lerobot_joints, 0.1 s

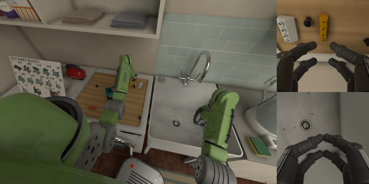R joints 0 -12 79 47 120 149 -68, 512 -180 67, 0 0 -100, -99 -13 0, 0, tips 18 -5 146, 18 8 146, -18 7 146, -18 -6 146. L joints 17 23 32 63 141 116 49, 667 386 78, 37 10 -92, -25 97 0, 23, tips 18 20 146, 18 -20 147, -18 -19 147, -18 20 146. Torso joints 690. Base. Camera 104 56 683, 57 26 -77, 43 -90 1
{"right_j1.pos": 0.0, "right_j2.pos": -12.0, "right_j3.pos": 78.6, "right_j4.pos": 46.6, "right_j5.pos": 120.2, "right_j6.pos": 148.7, "right_j7.pos": -68.1, "right_grip.pos": 0, "right_thumb_x.pos": 18.2, "right_thumb_y.pos": -4.9, "right_thumb_z.pos": 146.3, "right_index_x.pos": 18.4, "right_index_y.pos": 7.9, "right_index_z.pos": 146.1, "right_middle_x.pos": -18.4, "right_middle_y.pos": 6.6, "right_middle_z.pos": 145.8, "right_ring_x.pos": -18.4, "right_ring_y.pos": -6.4, "right_ring_z.pos": 145.8, "left_j1.pos": 16.7, "left_j2.pos": 23.1, "left_j3.pos": 31.9, "left_j4.pos": 62.6, "left_j5.pos": 141.4, "left_j6.pos": 116.1, "left_j7.pos": 49.0, "left_grip.pos": 18, "left_thumb_x.pos": 18.4, "left_thumb_y.pos": 19.6, "left_thumb_z.pos": 146.5, "left_index_x.pos": 18.4, "left_index_y.pos": -19.6, "left_index_z.pos": 146.7, "left_middle_x.pos": -18.4, "left_middle_y.pos": -19.1, "left_middle_z.pos": 146.5, "left_ring_x.pos": -18.4, "left_ring_y.pos": 19.8, "left_ring_z.pos": 146.4, "t1.pos": 690.0, "forward.pos": 0.0, "left.pos": 0.0, "turn_left.pos": 0.0}

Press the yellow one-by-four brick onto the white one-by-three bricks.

{"right_j1.pos": 0.0, "right_j2.pos": -11.9, "right_j3.pos": 78.5, "right_j4.pos": 46.5, "right_j5.pos": 120.2, "right_j6.pos": 148.7, "right_j7.pos": -68.1, "right_grip.pos": 0, "right_thumb_x.pos": 18.2, "right_thumb_y.pos": -3.1, "right_thumb_z.pos": 145.3, "right_index_x.pos": 18.4, "right_index_y.pos": 4.5, "right_index_z.pos": 145.0, "right_middle_x.pos": -18.4, "right_middle_y.pos": 3.3, "right_middle_z.pos": 143.9, "right_ring_x.pos": -18.4, "right_ring_y.pos": -2.7, "right_ring_z.pos": 144.2, "left_j1.pos": 16.7, "left_j2.pos": 22.8, "left_j3.pos": 31.8, "left_j4.pos": 63.0, "left_j5.pos": 141.8, "left_j6.pos": 115.6, "left_j7.pos": 49.2, "left_grip.pos": 18, "left_thumb_x.pos": 18.4, "left_thumb_y.pos": 19.9, "left_thumb_z.pos": 146.7, "left_index_x.pos": 18.4, "left_index_y.pos": -20.1, "left_index_z.pos": 146.8, "left_middle_x.pos": -18.4, "left_middle_y.pos": -18.9, "left_middle_z.pos": 146.6, "left_ring_x.pos": -18.4, "left_ring_y.pos": 19.6, "left_ring_z.pos": 146.2, "t1.pos": 690.0, "forward.pos": -0.2, "left.pos": 0.2, "turn_left.pos": 0.0}
